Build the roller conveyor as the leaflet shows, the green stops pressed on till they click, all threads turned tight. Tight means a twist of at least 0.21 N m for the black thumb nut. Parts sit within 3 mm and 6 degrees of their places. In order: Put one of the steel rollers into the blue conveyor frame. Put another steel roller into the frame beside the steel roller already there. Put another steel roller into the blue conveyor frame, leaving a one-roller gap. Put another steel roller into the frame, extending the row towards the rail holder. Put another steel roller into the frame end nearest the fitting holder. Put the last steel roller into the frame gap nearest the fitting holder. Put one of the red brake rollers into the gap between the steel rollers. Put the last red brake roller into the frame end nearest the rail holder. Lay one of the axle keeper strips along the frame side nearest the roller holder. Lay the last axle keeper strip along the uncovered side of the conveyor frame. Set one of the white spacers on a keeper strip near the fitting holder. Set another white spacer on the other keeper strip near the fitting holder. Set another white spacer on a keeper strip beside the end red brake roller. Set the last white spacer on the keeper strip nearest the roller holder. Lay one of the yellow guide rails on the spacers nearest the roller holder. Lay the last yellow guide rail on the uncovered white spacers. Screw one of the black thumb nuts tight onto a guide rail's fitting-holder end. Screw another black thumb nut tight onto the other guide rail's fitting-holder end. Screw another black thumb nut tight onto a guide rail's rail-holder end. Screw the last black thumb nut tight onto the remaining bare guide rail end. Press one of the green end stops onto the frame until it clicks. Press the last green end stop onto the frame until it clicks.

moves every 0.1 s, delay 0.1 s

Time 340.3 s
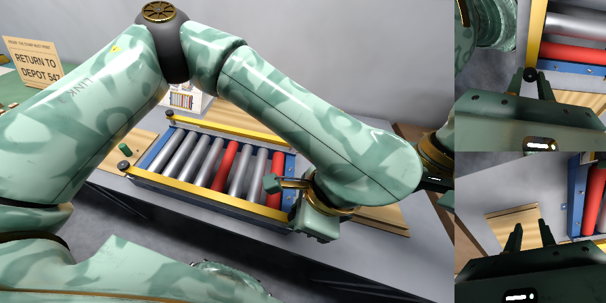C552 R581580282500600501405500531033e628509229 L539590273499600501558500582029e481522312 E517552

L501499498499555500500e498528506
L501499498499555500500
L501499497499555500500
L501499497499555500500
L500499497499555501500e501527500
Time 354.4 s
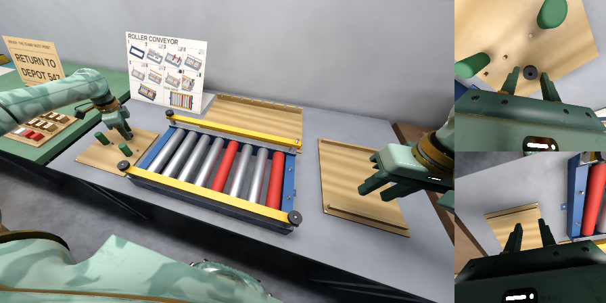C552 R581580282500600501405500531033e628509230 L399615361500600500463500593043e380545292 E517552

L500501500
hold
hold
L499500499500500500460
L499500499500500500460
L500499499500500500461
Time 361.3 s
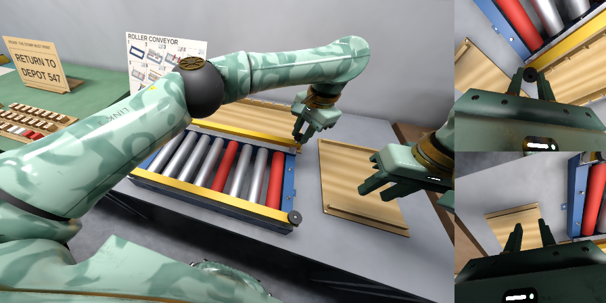C552 R581580282500600501405500531033e628509230 L558588331500600500462500592028e489534309 E517552

L500506499
L500506499
L500505499
L500505498
L500506498
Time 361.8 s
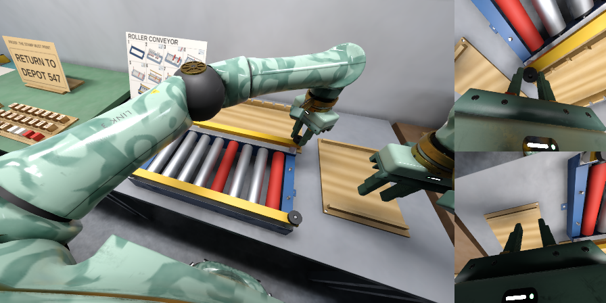C552 R581580282500600501405500531033e628509230 L558590331500600500462500592028e489535309 E517552

L500499499
hold
hold
hold
hold
hold
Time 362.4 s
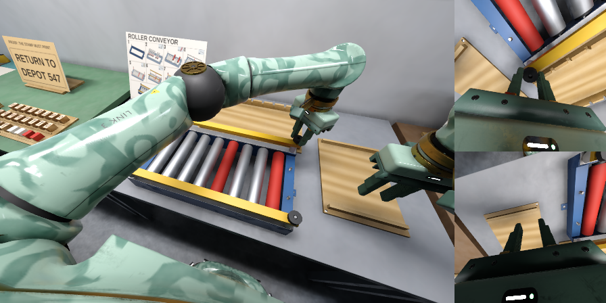C552 R581580282500600501405500531033e628509230 L558590331500600500462500592028e489535309 E517552

L500499498500523500500
L500499498500546500500
L500499498499555500500
L500499498500553500500
L500499498500540500500
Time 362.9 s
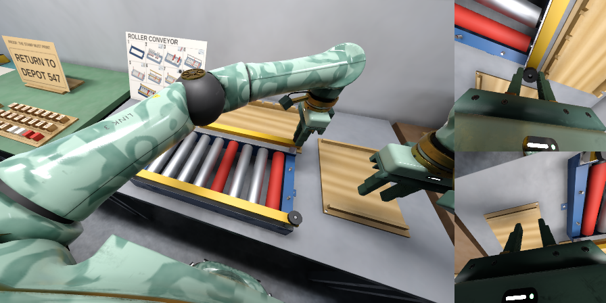C552 R581580282500600501405500531033e628509229 L558590331500600500534500594028e489539309 E517552

L500499498500526500500
L500499498500520500500
L500499498499519500500
L500499498500519500500
L500499498500521500500
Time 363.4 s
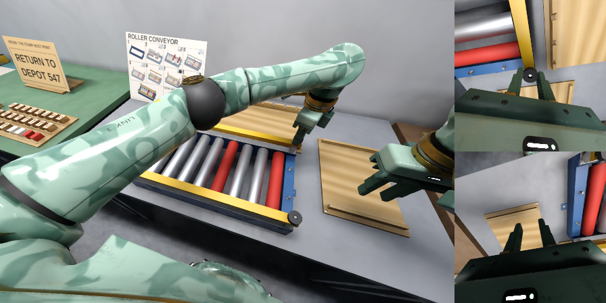C552 R581580282500600501405500531033e628509229 L558590331500600500567500575028e489541309 E517552

L500499498500534500500
L500499498500548500500e501503499
L500499498500555500500
L500499498500555500500
L500499499500556501500
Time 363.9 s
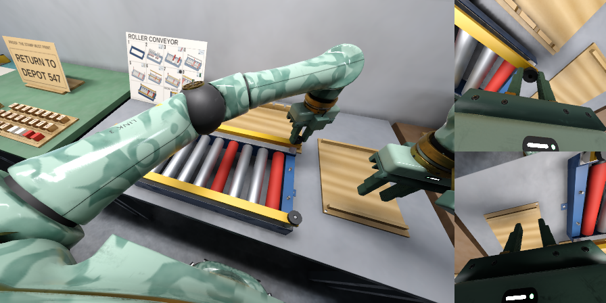C552 R581580282500600501405500531033e628509230 L558590331501600500600499495028e489544308 E517552

L500499499500556501500
L500499499500556500500
L500499499500555500500
L500499499500556500500
L500499499500548500515
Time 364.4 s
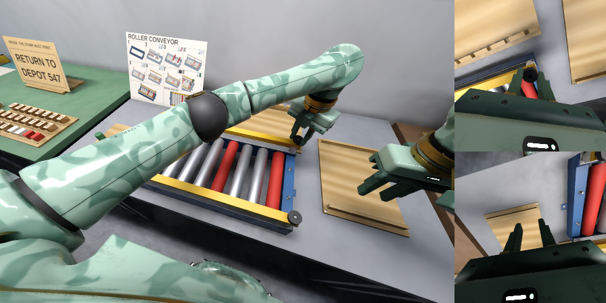C552 R581580282500600501405500531033e628509230 L558590331501600500545499411028e490547307 E517552

L500499499500507500500
L500499499500467500500
L500499499500460500500e499493503
L500499500500472500500
L499500500500479500500
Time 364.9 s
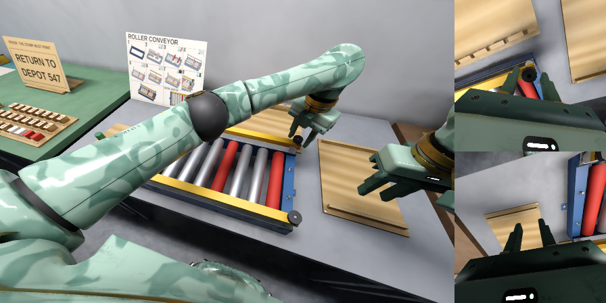C552 R581580282500600501405500531033e628509230 L558590331500600500566500425043e490546307 E517552

L499500499500481500500
L499499499500481500500
L500499500500478500500
L500499500500464500500
L500499499500449500500
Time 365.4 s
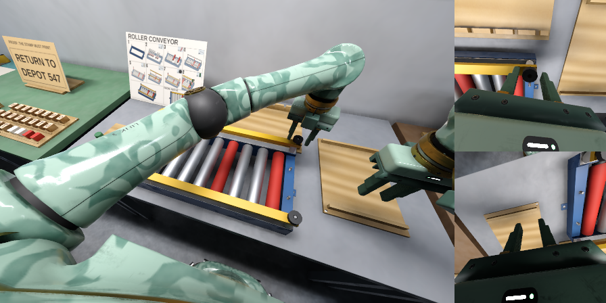C552 R581580282500600501405500531033e628509230 L558590331500600500595500467043e490544308 E517552

L499500499500443500500
L499500500500441500500
L500499500500441499500
L500499499500441500500e498490501
L499499499500441500500
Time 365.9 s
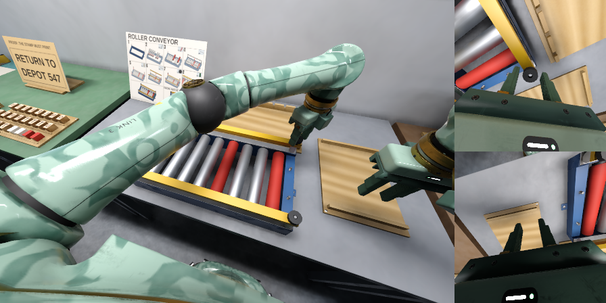C552 R581580282500600501405500531033e628509230 L558590331500600500579500561043e489542309 E517552

L499499500500444500500
L499499500500458500500
L500500499499472500500
L500500499500479500500
L500499499500481500500
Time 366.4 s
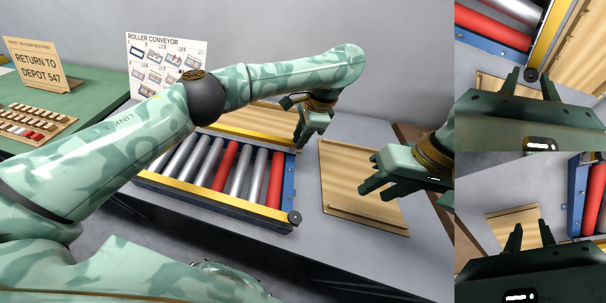C552 R581580282500600501405500531033e628509230 L558590331500600500507500600043e489538309 E517552

L499499500500481500500
L499499500500478499500
L500500499500464499500
L500500499500458500460
L500499499500492500460
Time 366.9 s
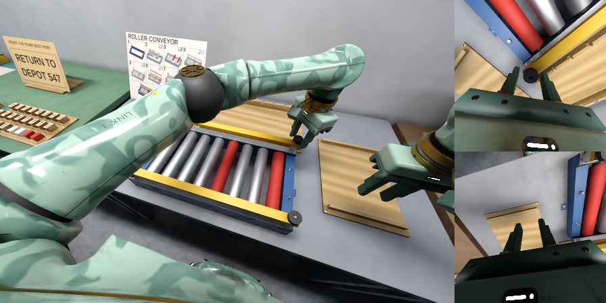C552 R581580282500600501405500531033e628509230 L558590331500600500452500588033e489536309 E517552

L499499500500535500467e500502501
L500498498499556500500
L500498498500560500500
L500498498500560500500
L500498498499561500500
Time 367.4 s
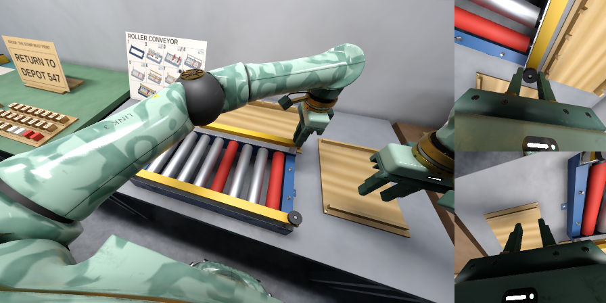C552 R581580282500600501405500531033e628509229 L558590331500600500539500592029e489539309 E517552

L501498498500560500500
L501498498500560500500
L500498498500560500500e502504499
L500498498500560500500
L500498498500559500500
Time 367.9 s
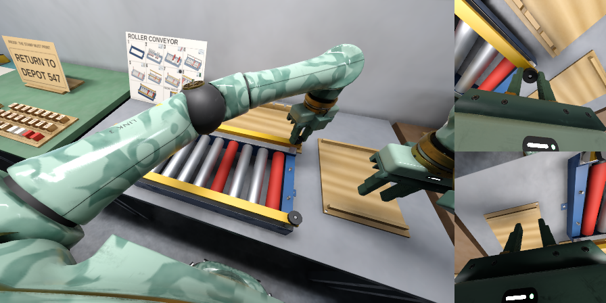C552 R581580282500600501405500531033e628509229 L558591331500600500599500516029e489543308 E517552

L500498498500557500500
L500498498500543500500
L500498498500530500500
L500498498500522501500
L500497498500520501500
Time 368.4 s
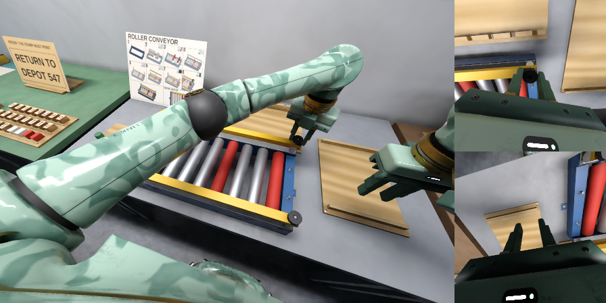C552 R581580282500600501405500531033e628509229 L558591331500600500578499437029e490546307 E517552

L500497498500520500500
L500497498500523500500
L500497498500537500500
L500497498500548500500
L500497498500533500500
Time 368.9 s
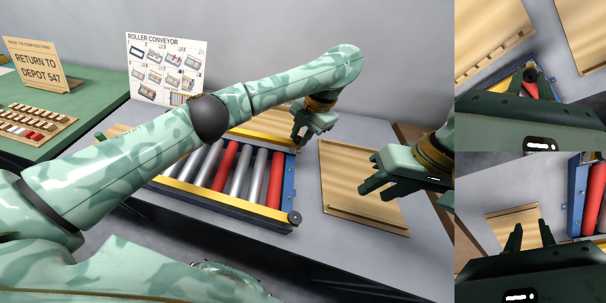C552 R581580282500600501405500531033e628509229 L558591331500600500529499404029e491548306 E517552

L500497498500513500500
hold
hold
L500497498500477500514
L500497498500453500500
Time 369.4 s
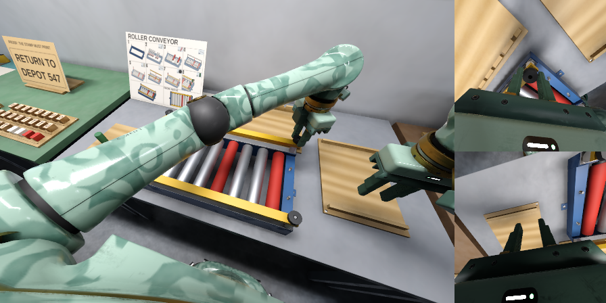C552 R581580282500600501405500531033e628509229 L558591331500600500531499405029e491548306 E517552

L500497498500444500500e498491503
L500497498500445500500
L500498498500444500500
L500498498500444500500
L499499500500443500500
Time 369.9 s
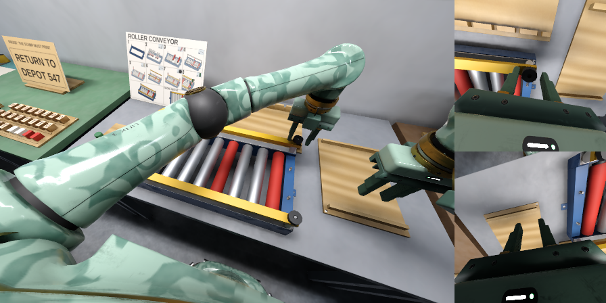C552 R581580282500600501405500531033e628509230 L558590331500600500595500470043e490545308 E517552

L499500500500444500500
L499499500500445500500
L499499499500444500500
L499499499500444500500e498490502
L500499500500444500500
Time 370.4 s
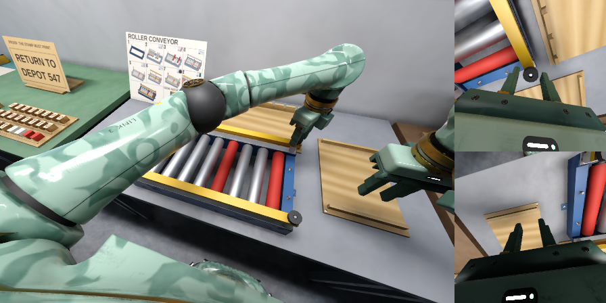C552 R581580282500600501405500531033e628509230 L558590331500600500573500569043e489542309 E517552

L500499500500445500500
L499499499500445500500
L499500499500445500500
L499500500500444500500
L500499500500444499500
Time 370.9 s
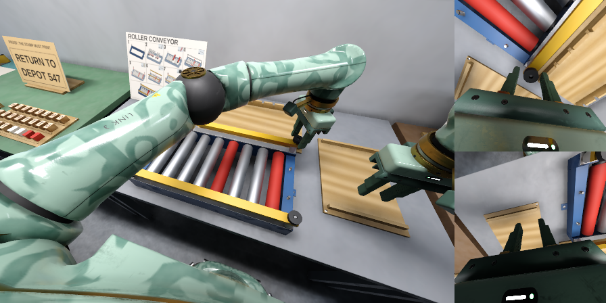C552 R581580282500600501405500531033e628509230 L558590331500600500467500594043e489537309 E517552

L500499499500444499500e499489501
L499499499500445500500
L499499499500445500500
L500499499500445500500
L500499500500445500500
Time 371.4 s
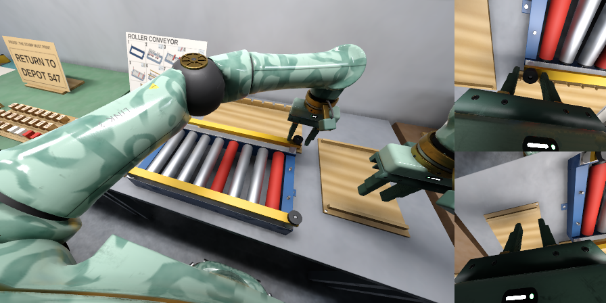C552 R581580282500600501405500531033e628509230 L558590331500600500401500517043e489532309 E517552

L499500500500445500500
L499500499500452499460
L500499499500491499460e499495500
L500499500500533500461
L499499500500553500500
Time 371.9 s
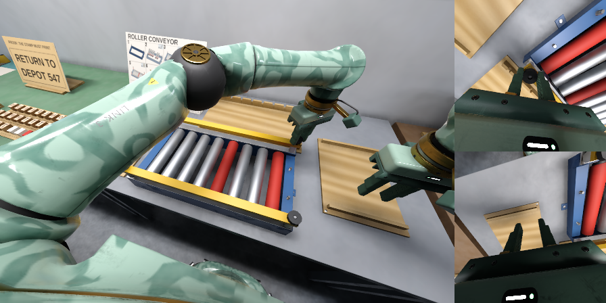C552 R581580282500600501405500531033e628509230 L558591331500600500402500480027e489530308 E517552

L499498500500556500500
L500498500500555500500
L500498500500556500500
L500498500500555500500
L501498500500556500500e501505500
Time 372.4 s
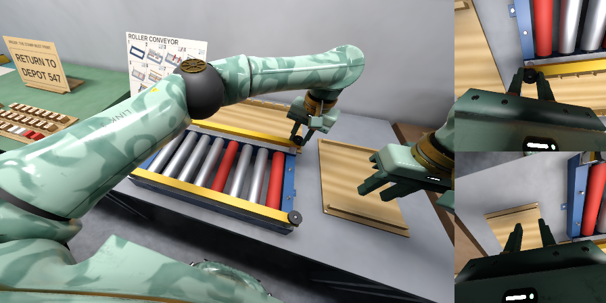C552 R581580282500600501405500531033e628509230 L558591331500600500428500569027e489535309 E517552

L501498499500555500500
L501498499500555500500
L502498499500556500500
L502498498500556500500
L502498498500555500500
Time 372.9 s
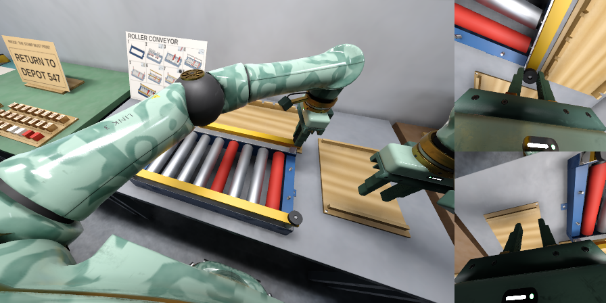C552 R581580282500600501405500531033e628509229 L558590331500600500524500597027e489538309 E517552

L502497498500556500500
L502497497500556500500
L501497497500556500500e502503498
L501497497500556500500
L501497497500556500500
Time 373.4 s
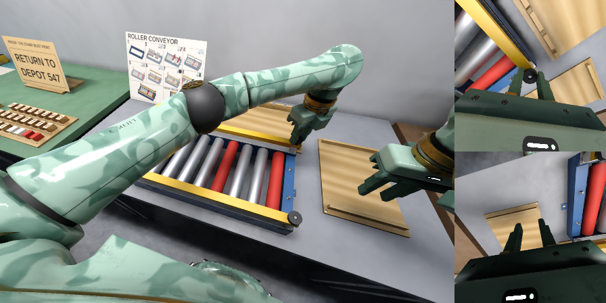C552 R581580282500600501405500531033e628509229 L558591332501600500599499517027e489543308 E517552

L501497496500556501500
L500497496500555501500
L500497497500556500500
L500497497500556500500
L499497497500555501500
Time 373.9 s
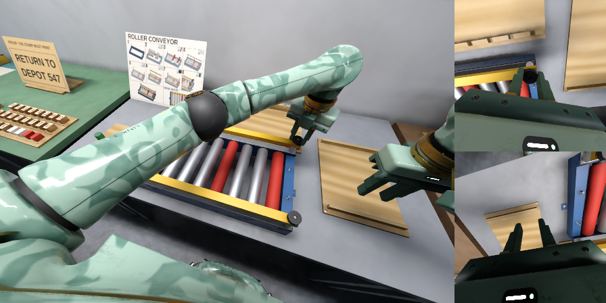C552 R581580282500600501405500531033e628509229 L558591331501600500563499422027e490547307 E517552

L499497497500552501500
L499497498500533500500
hold
hold
L499497498500500501500
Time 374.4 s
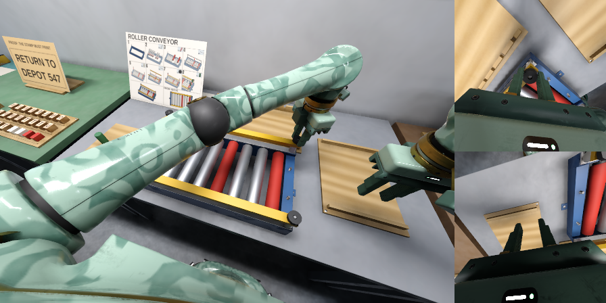C552 R581580282500600501405500531033e628509230 L558591331501600499518499402027e491549306 E517552

hold
hold
L499499499500500500500
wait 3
L499499499500500500500
hold
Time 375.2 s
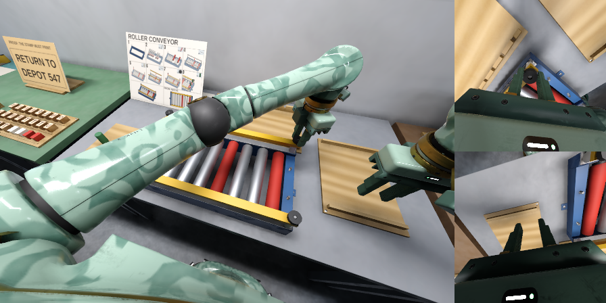C552 R581580282500600501405500531033e628509230 L558591331501600500517499402027e491549306 E517552

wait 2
L499499499500496500516
L499498499500476500500
L499497499500455500500
L499498499500446500500
L500499499500445500500
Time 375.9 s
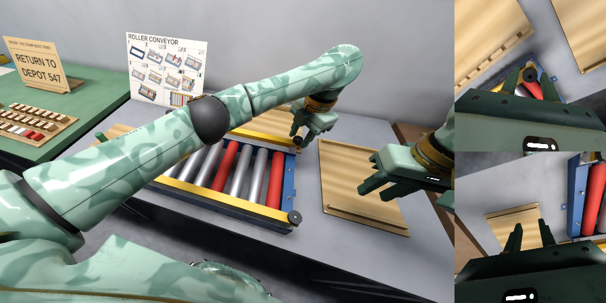C552 R581580282500600501405500531033e628509230 L558590331501600500559499419043e490547307 E517552

L500499499500444500500
L499499499500444500500
L499499499500444500500
L499499500500444500500
L500499500500444500500
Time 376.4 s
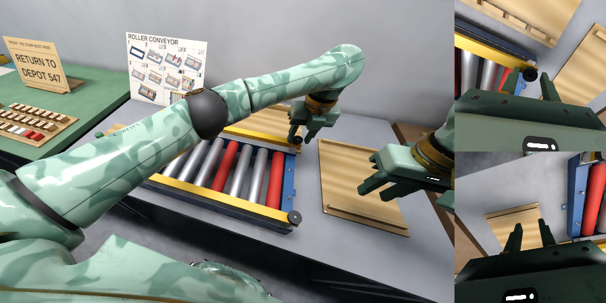C552 R581580282500600501405500531033e628509230 L558590331500600500600500501043e490545308 E517552

L500500499499444499500
L500500499500445499500e498491503
L499499500500444500500
L499499499500445500500
L499499499500445500500
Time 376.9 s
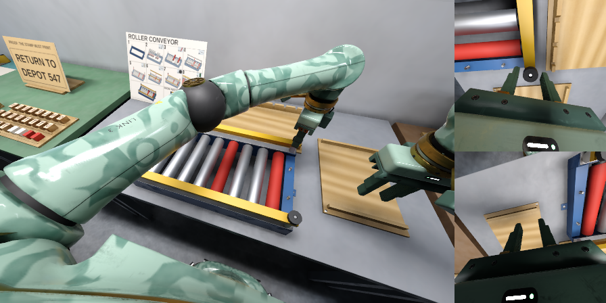C552 R581580282500600501405500531033e628509230 L558590331500600500539500592043e489540309 E517552

L500499499499444500500
L500499500499444500500
L500500499500445500500
L499499500500445500500
L499499500500444500500
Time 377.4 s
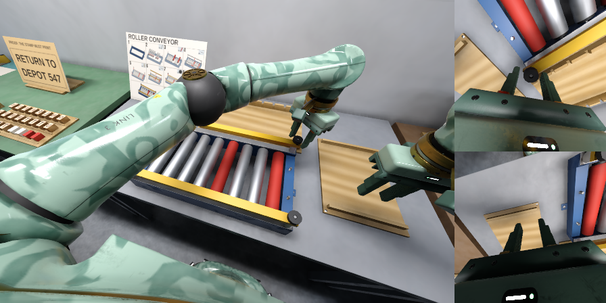C552 R581580282500600501405500531033e628509230 L558590331500600500439500579043e489537309 E517552

L499500499500444500500e499489500
L500499499500445500500
L499499500500445500500
L499499499500444500500
L500499499500453500460
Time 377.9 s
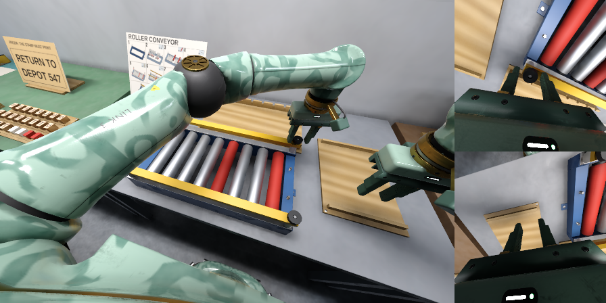C552 R581580282500600501405500531033e628509230 L558591331500600499401500486043e489532309 E517552

L500499500500491500460
L499500499500533500471
L499500499500553499500
L500500499500557500500
L500499499500557500500e500506500
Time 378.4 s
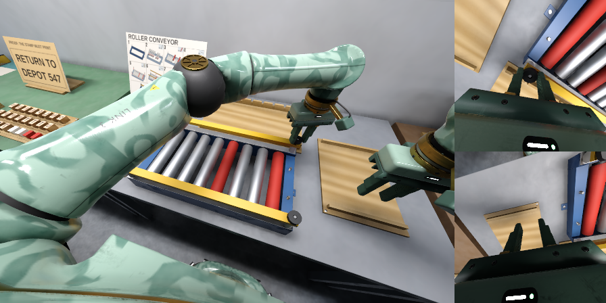C552 R581580282500600501405500531033e628509230 L558590331500600500401500512028e489535309 E517552

L500499499500556500500
L500499499500555500500
L500499499500555500500
L501499499500555500500
L501499499500555500500
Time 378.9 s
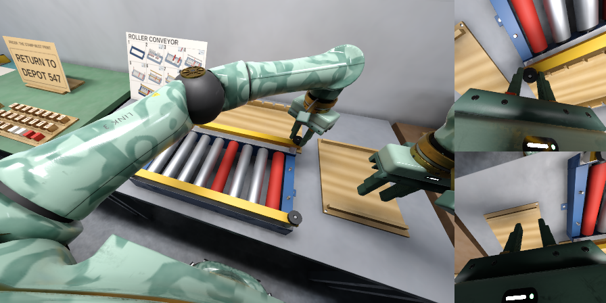C552 R581580282500600501405500531033e628509230 L558591331500600500453500588028e489538309 E517552

L501499499500556500500
L501499498500556500500
L501499498500555500500e501504499
L501499498500555500500
L501498498500556500500
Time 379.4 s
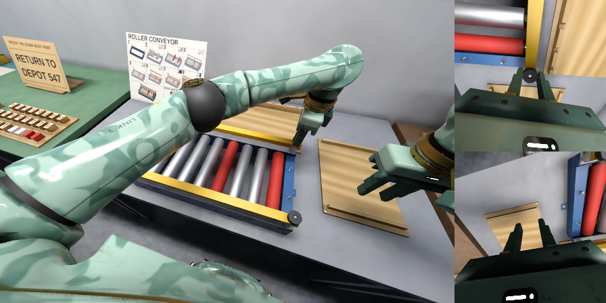C552 R581580282500600501405500531033e628509230 L558591331500600500561500579028e489542308 E517552

L501498498500556500500
L501498497499556500500
L501498497499556500500
L500498498500556500500
L500498499500556500500
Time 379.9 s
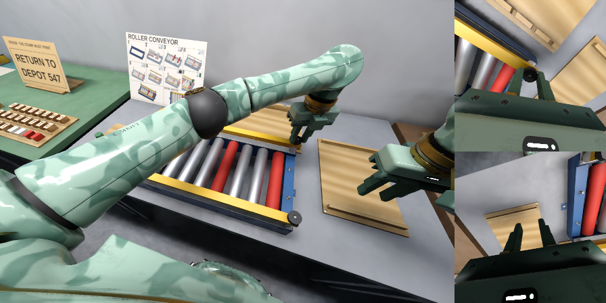C552 R581580282500600501405500531033e628509230 L558591331500600500599500486027e490546307 E517552

L500498499500556500500
L500498499500556500500
L501498499500556500500
L501498499500552500500e501501499
L500498499500532500500
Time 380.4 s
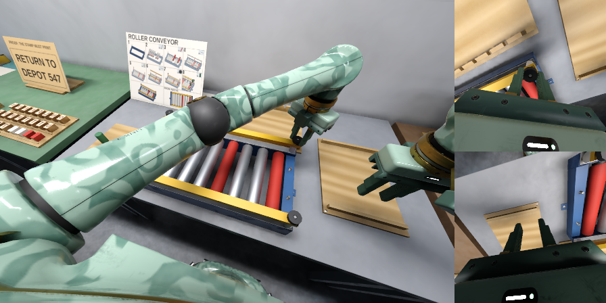C552 R581580282500600501405500531033e628509230 L558591331500600499537499407027e491549306 E517552

L500498499500511500500
L500498499501502500500
hold
hold
L501498499500477500516
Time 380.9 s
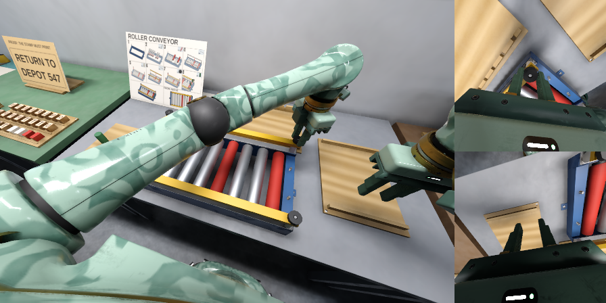C552 R581580282500600501405500531033e628509229 L558591331500600499518499402027e491549306 E517552

L500498499500453500500
L500498499500444500500
L500499500500444500500
L499500500500444500500
L499500499500444500500
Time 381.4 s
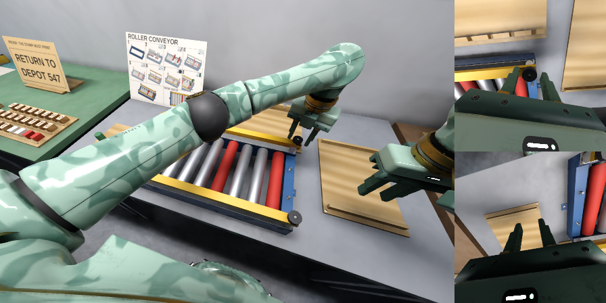C552 R581580282500600501405500531033e628509230 L558590331500600499592499460043e490546307 E517552

L499499499500445500500
L500499500500444500500
L500499500500444500500
L500500499500445500500
L499500499500445500500e498490502
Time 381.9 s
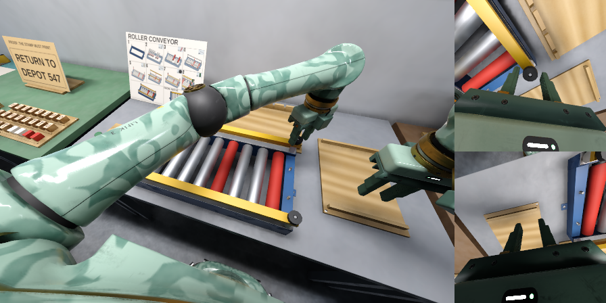C552 R581580282500600501405500531033e628509230 L558590331500600500586500552043e490544308 E517552

L499499499500445500500
L499499500500444500500
L499500500500444500500
L500499500500444500500
L500499499500444499500
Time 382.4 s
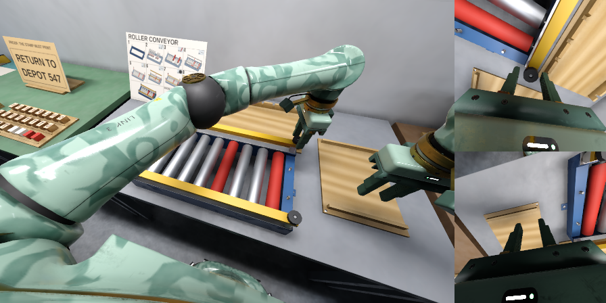C552 R581580282500600501405500531033e628509230 L558591331500600500497500600043e489540309 E517552

L500499499500445499500
L499499500499444500500
L499499500499444500500
L500500499500444500500
L499499499500444500500e499489500
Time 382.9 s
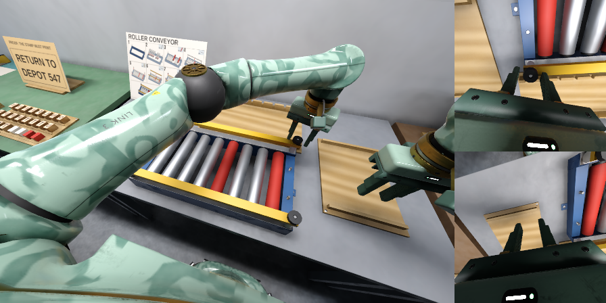C552 R581580282500600501405500531033e628509230 L558591331500600500407500537043e489535309 E517552

L499499499500445500500
L499499500500445500500
L500500499500452500460
L500499500500491500460
L500499499500533500460
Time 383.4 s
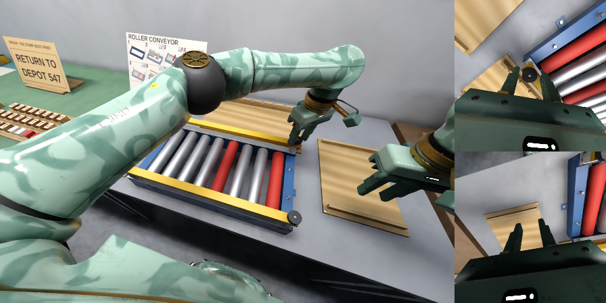C552 R581581282500600501405500531033e628509230 L558591331500600499407500463028e489532308 E517552

L499499499500553500490
L500499499500557500490
L500499499500557500490e499506500
L500499499500556499500
L500499499500556500500
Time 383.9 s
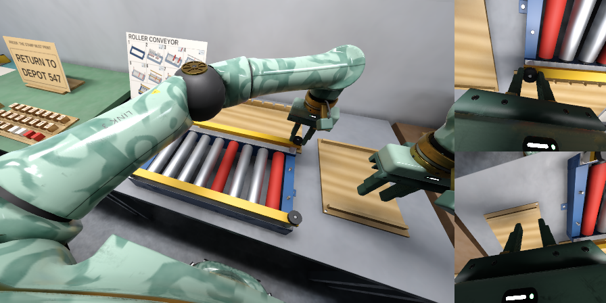C552 R581580282500600501405500531033e628509230 L558591331500600500415500552027e489535309 E517552

L500499499500556500500
L501499499500556500500
L501499499500553500500
L501498499500540500500
L501498498500526500500
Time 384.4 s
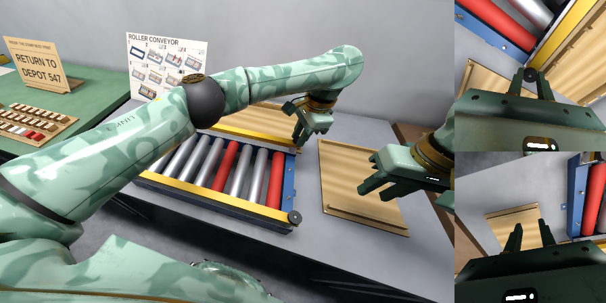C552 R581581282500600501405500531033e628509230 L558591331500600500498500600027e489540309 E517552

L501498498500520500500
L501498498500518500500
L501498498500518500500
L501498498500521500500
L501498498500534500500e502500500
